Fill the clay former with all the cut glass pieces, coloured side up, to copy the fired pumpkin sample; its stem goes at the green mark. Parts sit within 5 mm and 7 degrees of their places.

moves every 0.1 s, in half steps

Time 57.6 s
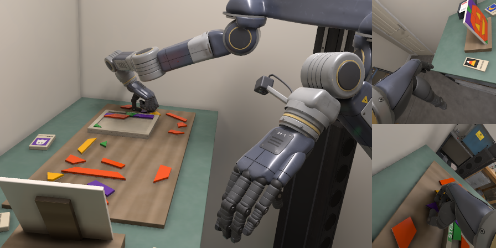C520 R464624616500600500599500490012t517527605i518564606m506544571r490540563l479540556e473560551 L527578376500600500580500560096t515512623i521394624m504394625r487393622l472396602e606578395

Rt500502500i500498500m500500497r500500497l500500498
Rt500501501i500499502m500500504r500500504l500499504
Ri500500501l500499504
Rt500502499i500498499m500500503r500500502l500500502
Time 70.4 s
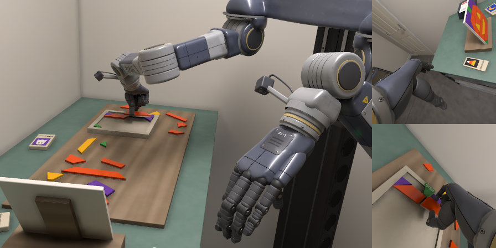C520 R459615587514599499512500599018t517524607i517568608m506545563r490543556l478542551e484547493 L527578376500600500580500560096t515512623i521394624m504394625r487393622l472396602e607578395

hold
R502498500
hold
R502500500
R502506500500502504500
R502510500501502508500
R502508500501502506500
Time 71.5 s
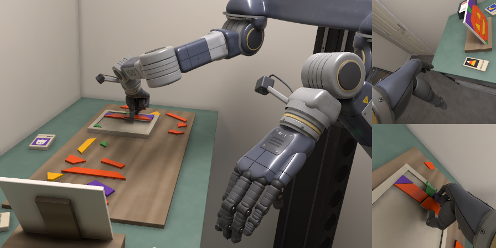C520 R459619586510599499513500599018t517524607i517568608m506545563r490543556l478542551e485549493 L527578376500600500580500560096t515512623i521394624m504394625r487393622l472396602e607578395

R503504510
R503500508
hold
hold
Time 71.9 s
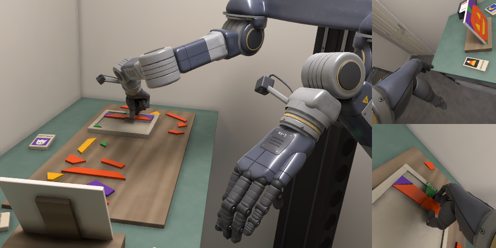C520 R459619588510599499513500599018t517524607i517568608m506545563r490543556l478542551e484550493 L527578376500600500580500560096t515512623i521394624m504394625r487393622l472396602e607578395

hold
Rt499506498i501493497
R502496502t500502499i501498499
R502486502t500499500i500501500
R501478506500496500500t500497500i500502500
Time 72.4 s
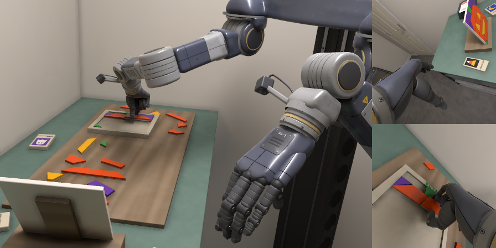C520 R459618588510599499513499599018t517524607i517569608m506545563r490543556l478542551e484549493 L527578376500600500580500560096t515512623i521394624m504394625r487393622l472396602e607578395

R496478526500480502500t500496500i499504500e485474513
R489482551498464504500t500497500i499505500m500499504r500498504l501498502
R486488565497454506500m500498507r500499503l500499502
R486494569499452506500i500501499m500498507r500498507l501498505
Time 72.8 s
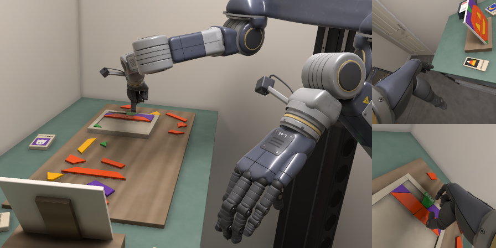C520 R456614597508600500489501599024t517520607i516573608m506544566r490542558l478541552e478541500 L527578375500600500580500560096t515512623i521394624m504394625r487393622l472396602e607578395

R487496571499452506500m500499507r500500504l500499503e464484567
R487498575499450506500m500500505r500500504l501498504e474532570
R485500577499446506500r500500502l501499503e481560579
R483506581497442508500r500500502e483558599
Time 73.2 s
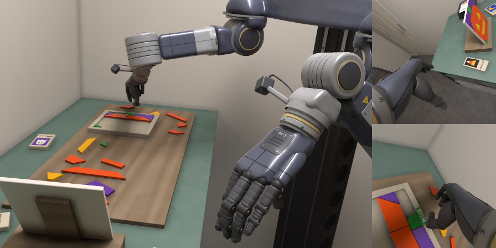C520 R453614613505600501454501589023t517520607i517573607m506543573r490541563l479539557e471545516 L527578376500600500580500560096t515512623i521394624m504394625r487393622l472396602e607578395

R480512583495440508500m500500501r500500502l500500502e487546619
R485520571497450506500e496536608
R489524551498464504500r500499501e503524581
R494516524498480504500
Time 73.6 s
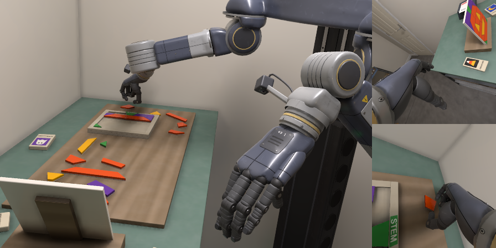C520 R449618628501600500425501566023t517520607i517573607m506543574r490541565l478539559e469552538 L527577376500600500580500560096t515512623i521394624m504394625r487393622l472396602e607577395

Rr500499501
R502500496
hold
hold
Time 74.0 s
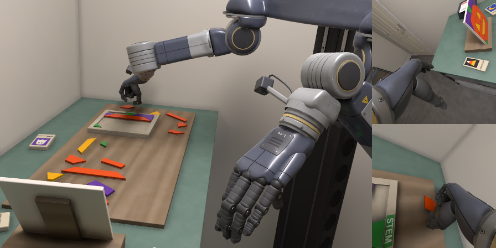C520 R448619629500600500423500564023t517520607i517573607m506543574r490540566l478539559e470553540 L527578376500600500580500560096t515512623i521394624m504394625r487393622l472396602e607577395

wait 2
R502498500
Rl501500501
hold
R500500500
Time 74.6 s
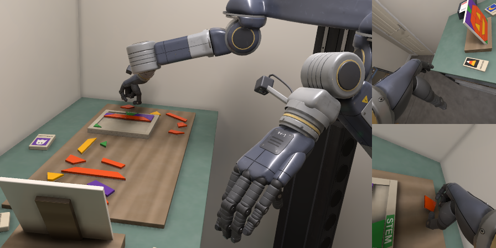C520 R448619629500600499423500564023t517520607i517573607m506543574r490540566l479539560e470553540 L527578376500600500580500560096t515512623i521394624m504394625r487393622l472396602e607577395

R492508499500498500500
R484518497502498500500
R488520497
R494518497
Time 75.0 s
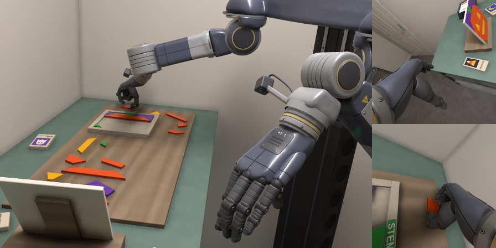C520 R446622628500600500423500563023t517520607i517573607m506543574r490540566l479539560e470555540 L527577376500600500580500560096t515512623i521394624m504394625r487393622l472396602e607577395

R500510500
hold
hold
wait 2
Rt500505499i500496500
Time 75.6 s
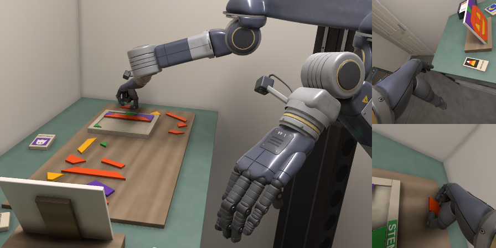C520 R446623628500600500423500563023t517520607i517573607m506543574r490540566l479539560e470556540 L527577376500600500580500560096t515512623i521394624m504394625r487393622l472396602e607577395

Rt500506499i500495500
hold
Ri500495500
Rt500499500i500499500
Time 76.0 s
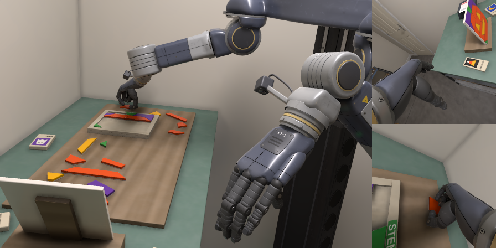C520 R446623628500600500423500563017t517524606i517569608m506543574r490540566l479539560e470556540 L527577376500600500580500560096t515512623i521394624m504394625r487393622l472396602e607577395

Rt500501499i501497498m500500498r500500498l500501498
Rt500504498i501495497m500500497r500500497l501500497
Rt501505498i501495498m500500497
Rt501506498i501493498m500500497r500500497l501500497
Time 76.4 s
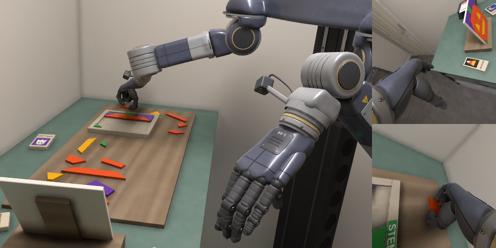C520 R446623628500600500423500563017t517524606i517569607m506543571r490540564l479539557e470556540 L527577376500600500580500560096t515512623i521394624m504394625r487393622l472396602e607577395

R502494500m500500497r500500497
R502486500t500506498m500500497l500500497
R502474500m500500497r500500497l500500498
R503464494500502500500e493478491
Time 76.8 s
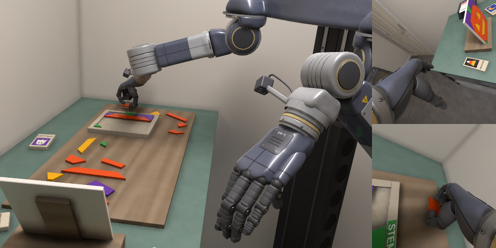C520 R446621628500600500423500564017t518524607i517569608m506543568r490540561l479539554e470555539 L527577376500600500580500560096t515512623i521394624m504394625r487393622l472396602e607577395

R513460467500516500500m500500497r500501497l500501498e492472453
R528462434500534500500e498470407
R537472405500550500500m500500497r500501498l500501498e510462370
R544482390500560500500e525452358
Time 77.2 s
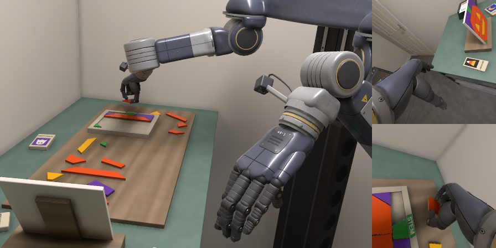C520 R450613616500600500439500580017t518524607i517569608m506543565r490541558l479540552e470547521 L527577376500600500580500560096t515512623i521394624m504394625r487393622l472396602e607577395

R546490390500558500500
R544496398500554498500m500501499r500501499l500501499
R541502405498552498500e547434406
R534504411498548500500
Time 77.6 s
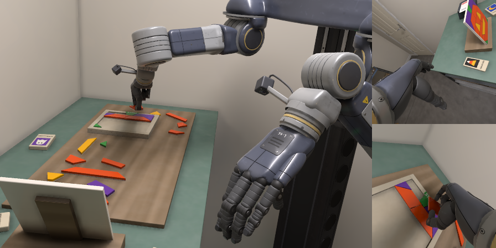C520 R460612593500600500477500597018t518524607i517569608m506544563r490542557l478541551e480535496 L527578375500600500580500560096t515512623i521394624m504394625r487393622l472396602e607577395

R532508417498546500500m500501499r499501499l500501500e568516416
R531514427500542498500e577562423
R528518438500536498500e567558444
R517514463500522498500e539530471
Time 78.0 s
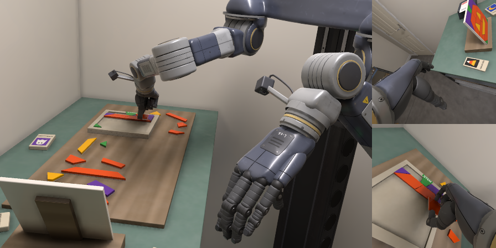C520 R466615576500600500507500600018t518524607i517569608m506545562r489543556l478542551e495542481 L527578375500600500580500560096t515512623i521394624m504394625r487393622l472396602e607578395

hold
hold
R500500502
hold
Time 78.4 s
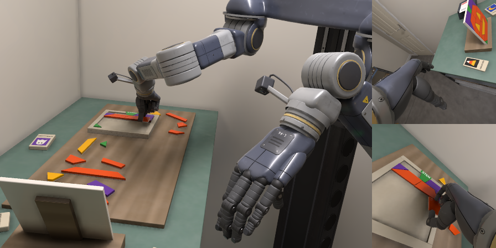C520 R467616575500600500511500599018t518524607i517569608m506545562r489543556l478542551e496544480 L527577376500600500580500560096t515512623i521394624m504394625r487393622l472396602e607578395

hold
hold
hold
R505506512498500500500
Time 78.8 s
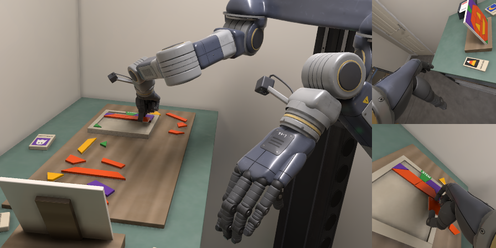C520 R467616574500600500511500599018t518524607i517569608m506545562r489543556l478542551e496543480 L527578375500600500580500560096t515512623i521394624m504394625r487393622l472396602e607578395

R506512521
R504512518498500500500
R503508510
R504506504
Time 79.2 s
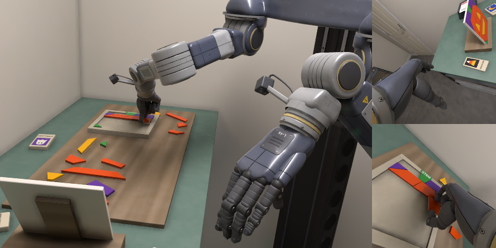C520 R467618578501600499511501599018t518524607i517569608m506545562r489543556l478542551e493544482 L527578376500600500580500560096t515512623i521394624m504394625r487393622l472396602e607578395

R504506502
R504504502
R504502504
R504502504
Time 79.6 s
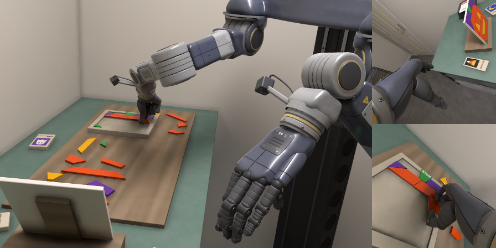C520 R468619578501600499511501599018t518524607i517569608m506545562r489543556l478542551e493545483 L527578376500600500580500560096t515512623i521394624m504394625r487393622l472396602e607578395

hold
hold
hold
R502498502t499503499i500496499
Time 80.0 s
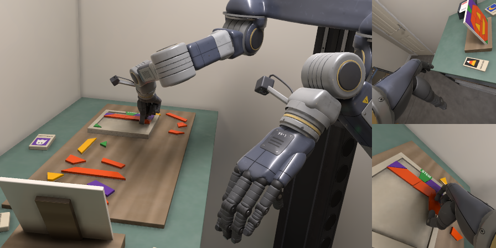C520 R468619578501600499511501599018t518524607i517569608m506545562r489543556l478542551e493545483 L527578376500600500580500560096t515512623i521394624m504394625r487393622l472396602e607578395

R502496502t499500500i500499500
R502486502t500498500i500502500
R508478503498498500500t500497500i500503500
R532478507498482500500t500496500i500504500m500500501r500500501e496464496
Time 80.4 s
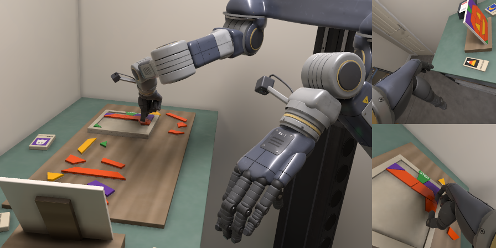C520 R469617578501600498510501599020t517522607i517570608m506545562r489543556l478542551e493543483 L527578376500600500580500560096t515512623i521394624m504394625r487393622l472396602e607578395

R559482511500468500500t500498500m500499505r501498503l500500503e498462496
R575488515502462500500m500499506r500498506l501498505e509502495
R577494517502462500500m500500506r500499504l501498506e521556492
R575498517500460502500m500500506r500500503l501499503
